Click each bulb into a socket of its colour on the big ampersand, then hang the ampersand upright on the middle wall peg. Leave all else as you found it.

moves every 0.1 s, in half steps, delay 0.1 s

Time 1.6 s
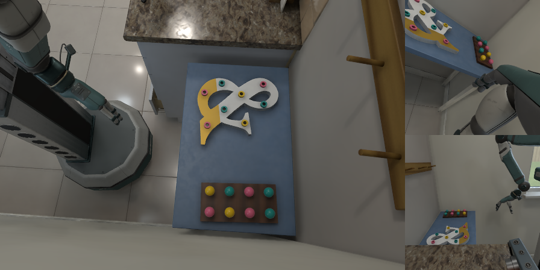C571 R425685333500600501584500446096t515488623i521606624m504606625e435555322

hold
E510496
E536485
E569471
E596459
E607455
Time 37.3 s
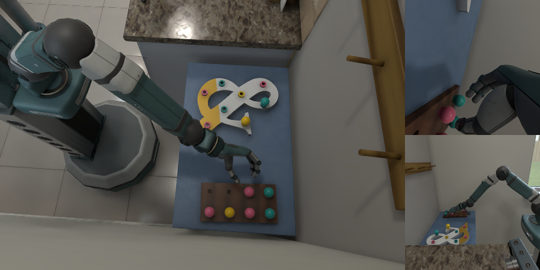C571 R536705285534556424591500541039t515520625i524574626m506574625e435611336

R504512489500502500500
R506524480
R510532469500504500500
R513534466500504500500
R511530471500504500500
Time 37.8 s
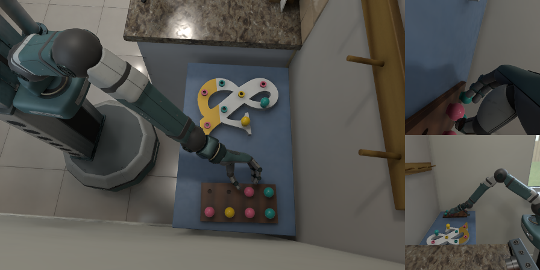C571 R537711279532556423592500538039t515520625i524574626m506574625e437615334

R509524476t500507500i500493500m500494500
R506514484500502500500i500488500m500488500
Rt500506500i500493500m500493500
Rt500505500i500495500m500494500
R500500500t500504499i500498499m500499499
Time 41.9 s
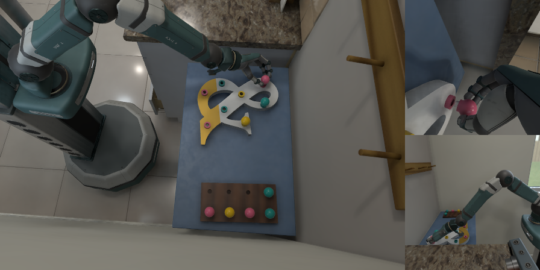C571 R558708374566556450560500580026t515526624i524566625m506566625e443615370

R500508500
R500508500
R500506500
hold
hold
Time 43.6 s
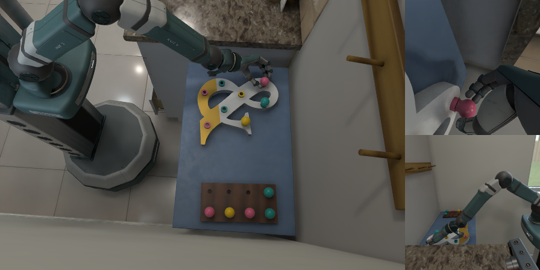C571 R558710374566557451560500580036t515521624i524572625m507572625e444616370

R500466500524514515500t501506499i500498499m500498499
R504466498525518517500t500505500i500496500m500495500
R505472498526518519500t500511500i500489500m500489500
R507480497526520519500t500509501m500489501
R506488495525522517500t500509500i500489500m500490500
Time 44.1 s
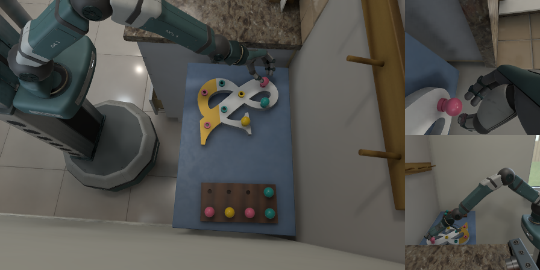C571 R558703374549576457572493569020t515530624i524565625m507564625e441612369

R506496495525522517500t501508498i500496499m500496498
R508498494524522518500t500503500i500497500m500497500
R508498494523522516500t500506498i499497499m500496499
R507498497523524516500t501515494i499492497m499491496
R505498498523524516500t500502499i500499500m500499499
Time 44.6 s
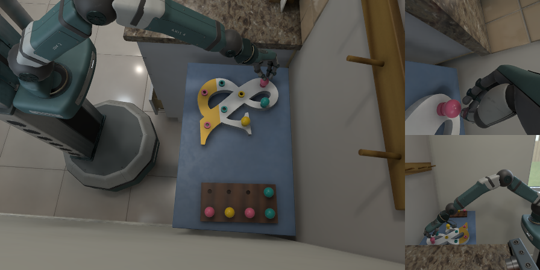C571 R559703373527591468586492551001t516540623i523556624m507555624e443614368

R504502498523524516500t501506498i500498499m500497499
R503506497521526517500t499493502i500504501m500503502
R503508497521526517500t500501500i499500500m500499500
R503512497518524516500t500496502i500502501m500501501
R501516497510516508500t500504499i500498499m500498499
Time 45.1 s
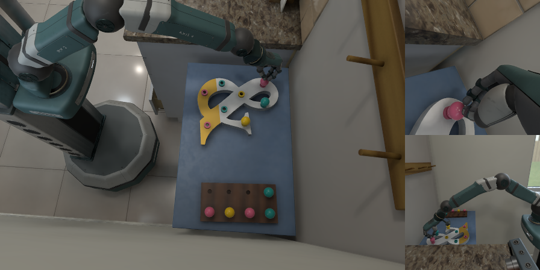C571 R559704373506598483596499528000t516542622i523556624m506554624e446619367

R499522498t499495502i501500501m500503501
R497530499t500495502
R500540500t500493502
R499546498
R499552498499500503500t501492503
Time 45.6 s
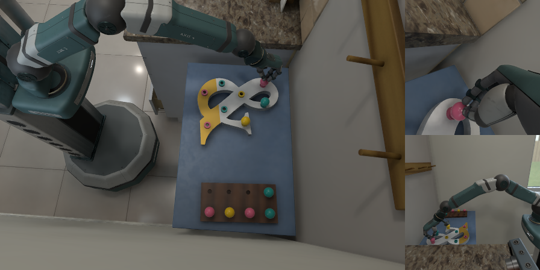C571 R559705374504599486597499523000t514542622i524556625m506556625e448621366

R499552498t502491503
Rt502490504
Rt503489504
Rt503488504
R500550496t503487504
R501532497t504486504
R503512497t504478504i500507500m500507500
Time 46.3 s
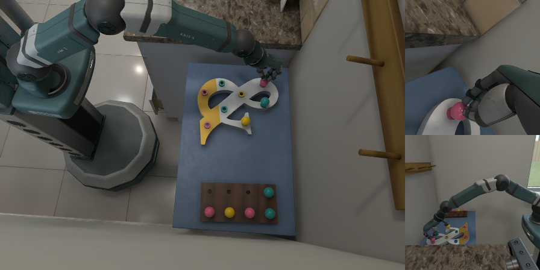C571 R559705374504599487597499523000t514542623i524556625m506556625e448622366

R501486497t503471500i501516500m500514501
R498464495t501479498i500518500m500518501
R489456476493494494500t498497498i500513500m500513501
R478468451486490489500t497508499i499505500m500506501
R469484426483492488500i500501500
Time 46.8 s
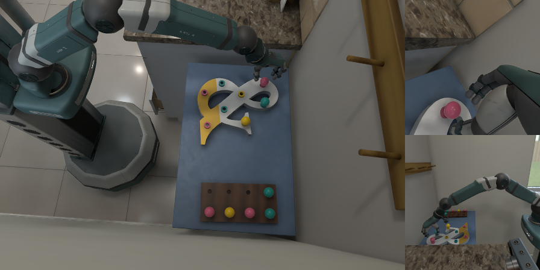C571 R558700371504599484597499524047t517511625i524573625m506573625e446618365

R464496411484494490500i500499500
R463502405484498490500m500499500
R464504402483498492500
R463504400483500492500
R463504400483500492500
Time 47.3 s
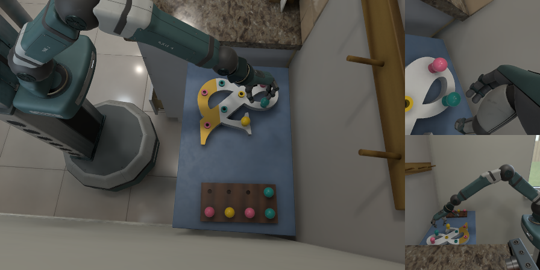C571 R549698348516594470595494530040t515519625i524574625m506574625e437608358

R463504400481500493500
R466504401481500493500
R464504402480502494500
R463504400480502494500
R463504400480502496500
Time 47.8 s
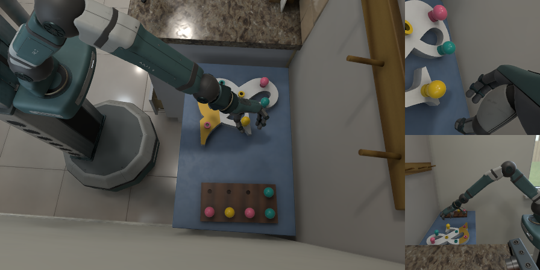C571 R540699321522586455595492531040t515519625i524574625m506574625e432603350

R463504400479502497500
R463504400479504497500
R463506400479504497500
R466508401477504497500
R464510402478504499500
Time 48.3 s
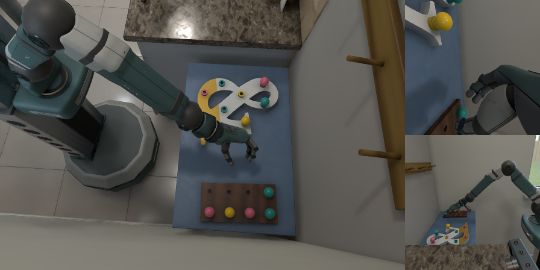C571 R531700295524575439595494530040t515519625i524574625m506574625e428603341

R465518408478504499500
R468524416476502500500
R477522434480500500500
R484518455485500500500
R489510476
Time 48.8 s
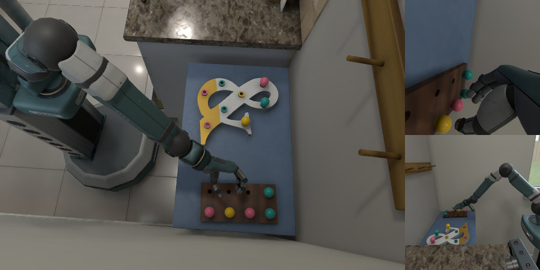C571 R523704272523561424596499528040t515519625i524574625m506574625e429607332

R496504491
hold
hold
R502510490500502500500
R503524479
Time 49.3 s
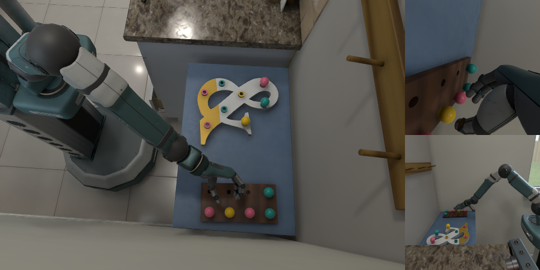C571 R521705268523558422596500528040t515519625i524574625m506574625e429608331

R504534470500504500500
R507536466500504500500
R506532471500504500500
R504524476t500507500i500495500m500494500
R504512485500502500500t500504500i500496501m500497500
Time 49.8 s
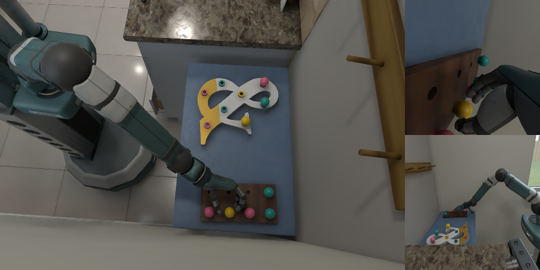C571 R523714260520558421597500525039t515519625i524574625m506573625e433615326

R501506493t500506499i500498500m500497499
Rt500505500i500496500m500495500
R500500500t500505500i500494500
Rt500504500m500495500
Rt500502499i500499499m500499499
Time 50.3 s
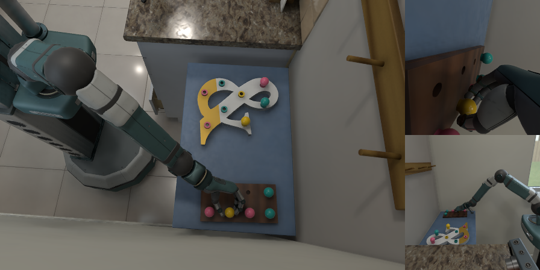C571 R523715259520559421597500524026t515526625i524567626m506567626e434617324

R500498500t500507498i499498499m500498499
R500484500
R499466503
R499442507m500497499
R503428516500498500500
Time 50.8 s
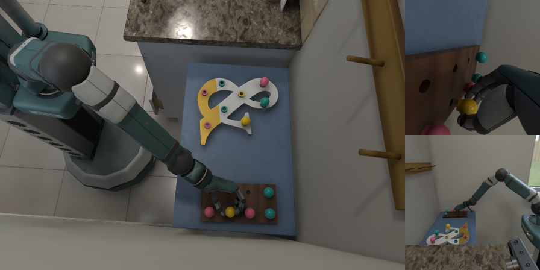C571 R523710259520559421597500525025t515527624i524568626m506567626e433615325

R505434544500494500500
R508454575500490500500
R511476592500486500500
R512492598500484500500
R511500602500484500500
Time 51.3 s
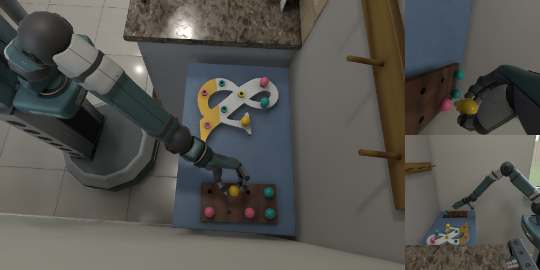C571 R525697276527558423594500533025t515527624i524568626m506567626e427605334

R512500604500484500500
R512500604501484502500
R511502602501482502500
R511500602500482500500
R512500604500482500500
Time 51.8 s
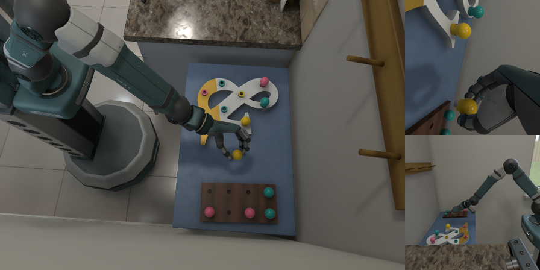C571 R529697304538558429588501548025t515527624i524568626m506567626e426600344

R512500604502482499500
R512500604502482499500
R514500603500482500500
R512502604500480500500
R512500604500482500500
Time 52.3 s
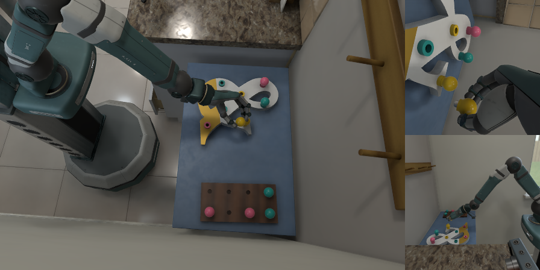C571 R532697332550558436579500562025t515527624i524568626m506567626e426598354

R512500604500482500500
R512500604500482500500
R511504601500482500500
R508520580500486500500
R506538557500490500500
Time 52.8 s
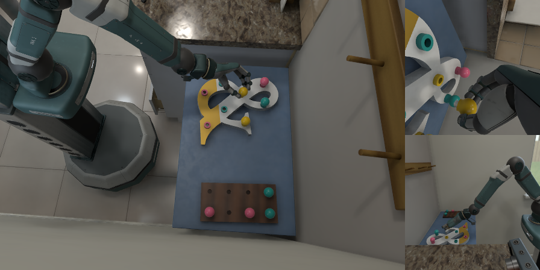C571 R536698358560558445567500574025t515527624i524568626m506567626e427598363

R505544531
R501540513
R499524503
hold
hold
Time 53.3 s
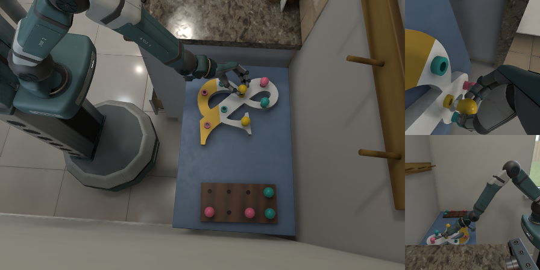C571 R536707364562558447565500576025t515527624i524568626m506567626e433603365

hold
R502504499
R502508499500500500500
R502510499
R502510499
R500508500
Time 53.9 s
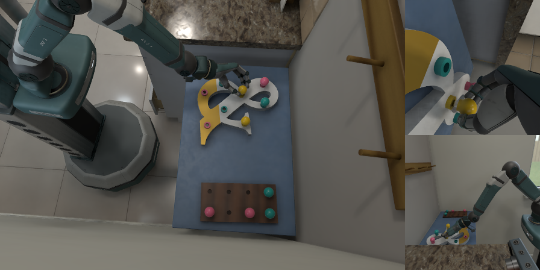C571 R537709364562558447565500576025t515527624i524568626m506567626e434604366

R500506500
hold
hold
hold
R500502500t500503500i500498500m500498500
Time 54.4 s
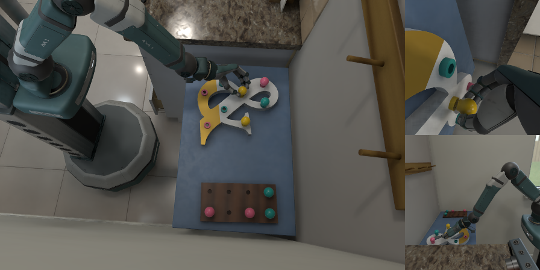C571 R537710364562558447565500576025t515527624i524568626m506567626e435605366

R500504500t501500500i500500501m500499500
Rt500498500i500502500m500502500
R500502500t500496500i500505500m500505500
Rt500495499i500505499m500506499
Rt500496500
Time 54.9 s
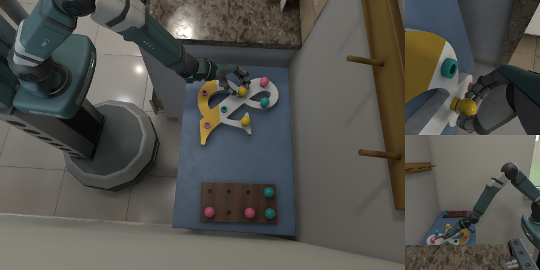C571 R537711364562558447565500576032t515524625i524571626m506570626e435605366

hold
hold
R498486501509504505500
R499474503518510510500t500502500
R500466500524514513500t500506499i500498500m500498500
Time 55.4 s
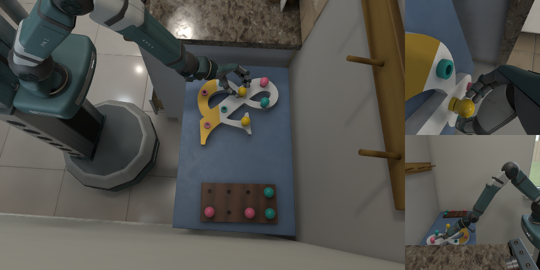C571 R537709364559562449566499575038t515521624i524573625m506573625e434605366

R504466498524518515500t500506500i500496500m500496500
R505472498527518516500t500511500i500488500m500489500
R505482498527520516500t500510500i500488500m500489500
R506490495524520515500t500509500i500488500m500488500
R506494495524522515500t500505498i500497499m500498499
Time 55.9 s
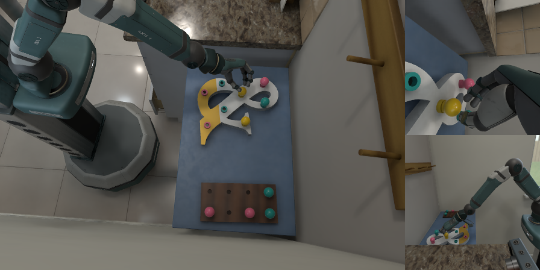C571 R537703364541581457579493561014t515533624i524561626m506562625e430600365

R506498495524522515500t501515495i499493497m500494497
R508498494524524513500t500502499i500498499m500498499
R506498495524524513500t501509498i499493499m500494499
R505498496522524514500t502515494i498490497m499491497
R503502497523524516500t503520490i498489495m499490495
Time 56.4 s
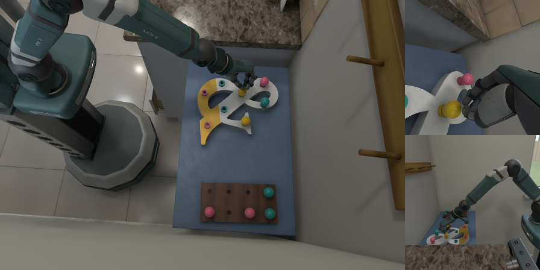C571 R538703363521593470591493541000t516544622i523553624m506555623e431601363

R504508498522524514500t500493502i500503501m500504502
R504510498520526515500t500493503i500502501m501504503
R503510497519524513500t499492503i500504502m501504503
R501516497512516508500t500501500i500499500m500499500
R499522498t500497501i500501500m500501500
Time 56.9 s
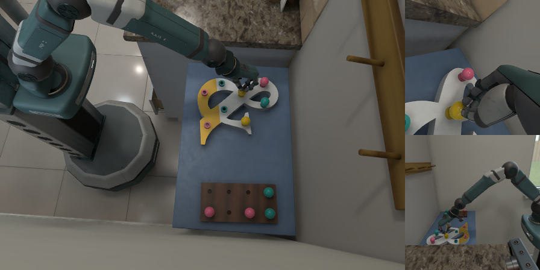C571 R538705363503599486598500518002t515539623i523556625m507556625e434604362

R497528499t500498501
R496536500
R496542500t501499501i501501501m500502502
R496548500t501502499i500501500m500502501
Rt502507498i500499500m500500501
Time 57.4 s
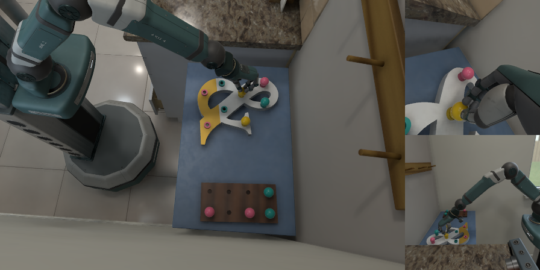C571 R538706363505599486599498517004t514536624i524555625m506555623e435605362

R495548498
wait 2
R497528499
R497506499t502506499
R500484500t501500499i500503500m500504501
R498466495498498501500t501490500i501510500m500512501
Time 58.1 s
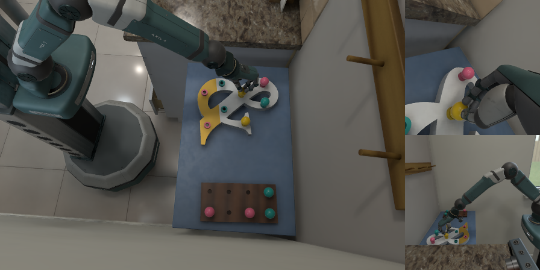C571 R538706363503599486599499517003t514538624i524556625m506555624e435605362

R488458475491494495500t500481501i500515500m500517501
R478468451485490491500i500514501m500514501
R471484427484492490500
R467496412482496490500t500496500i500504500
R464502402482498490500
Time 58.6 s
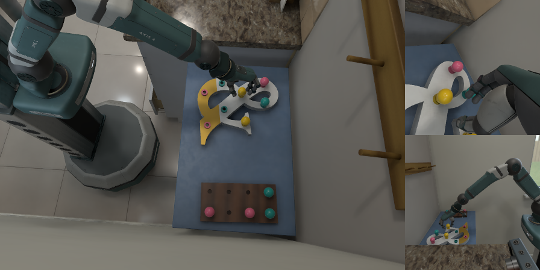C571 R534698353509597478597496522036t515522624i524572626m506573625e428599359

R465504399481500491500
R466504401481500493500
R466504401480500494500
R466504401480500494500
R466504401478500495500
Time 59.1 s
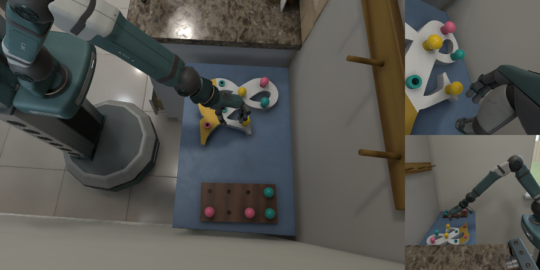C571 R525699327516591462597493524039t515520624i524574625m506574625e423596352

R465504399478502495500
R465506399478502495500
R466506401477502497500
R466506401478502499500
R466506401478504499500
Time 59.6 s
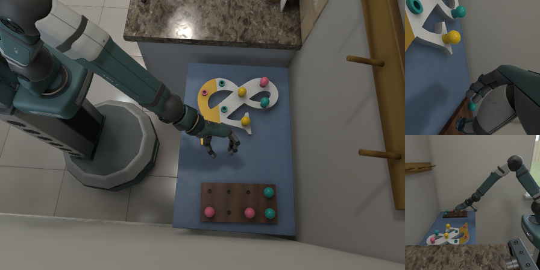C571 R517699300519580444597493524039t515520624i524574625m506574625e420596344

R466510401475504498500
R469518407476502500500
R470522415477502502500
R477522434481502502500
R484516455485500500500
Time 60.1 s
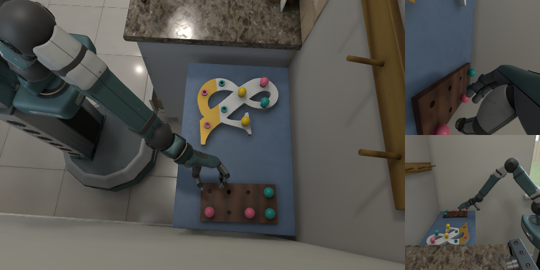C571 R508703275518566427597498523039t515520624i524574625m506574625e421599335

R489508476
hold
hold
hold
R501514488500502500500
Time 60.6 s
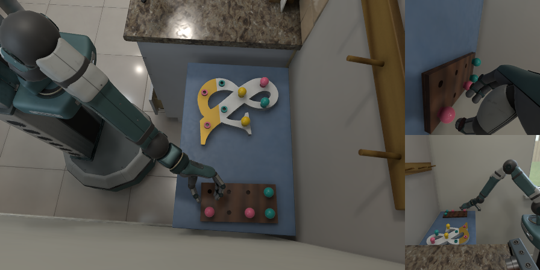C571 R506704269518561423597500522039t515520624i524574625m506574625e422601332

R503526479
R506534469500504500500
R505536467500504500500
R504534470500504500500
R504526476t500507500i500495500m500494500
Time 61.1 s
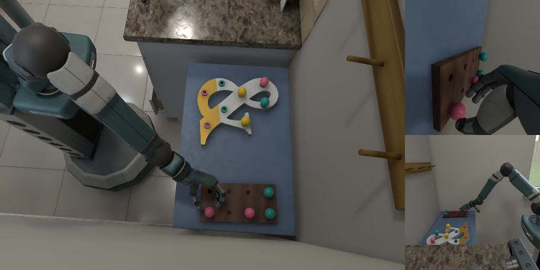C571 R507711263515561422598500520039t515520624i524574625m506574625e426607327

R504514485500502500500t500502500i500499500m500499500
R501506493t500506499i500498500m500497499
Rt500504500i500495500m500495500
Ri500495500m500495500
Ri500495500m500496500
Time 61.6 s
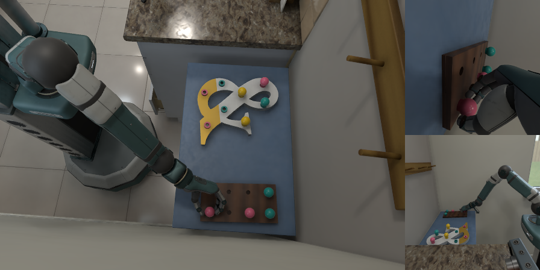C571 R507715259514561422598500518029t515526624i524570625m506569625e428610325

Rt501500500i500499500m500499500
R500496500t501505499i500499499m500498499
R500484500
R501466502t500506499i499498500m500497499
R499442507i499497500
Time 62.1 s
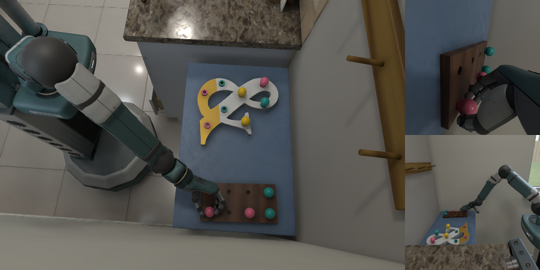C571 R507714259514561422598500518026t516526624i524567625m506567625e427610325

R498428519500498500500
R496436550500494500500
R496454579500488500500
R497478594500486500500
R495494601500484500500
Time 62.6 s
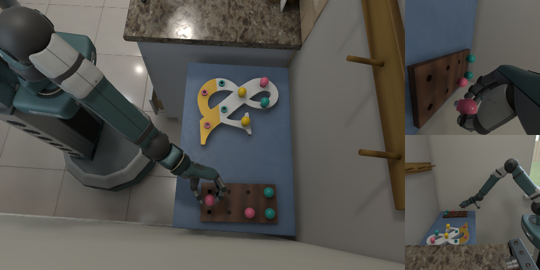C571 R507698269518561423597500523025t515527624i524567625m506567625e419599334

R497500605500484500500
R495500605501482502500
R495500605501482502500
R495502605502482499500
R497502605502482499500
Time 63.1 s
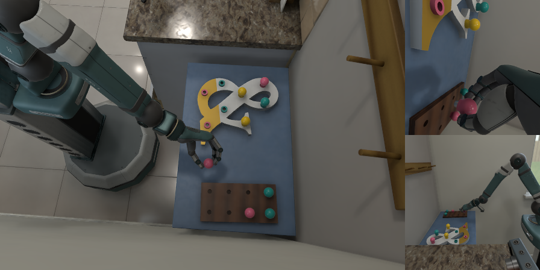C571 R506697297530561427592501538025t515527624i524567625m506567625e415592345

R498502606500480500500
R496500607500478500500
R495504601500480500500
R498520582501484502500
R499538560501488502500
